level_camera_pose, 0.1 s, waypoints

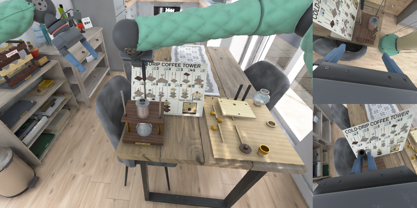R -53 290 587, 11 71 70, 99 -1 -15, 15. L -264 274 566, 53 85 -5, -10 0 -100, 110. Base. Camera 652, 0 66 75, 100 0 0
R487573397511571570599499485015 L434568392553585495490500400110 B500500500

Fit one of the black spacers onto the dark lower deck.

R487589397511570570599500485010 L434568392553585495491499400110 B500501500
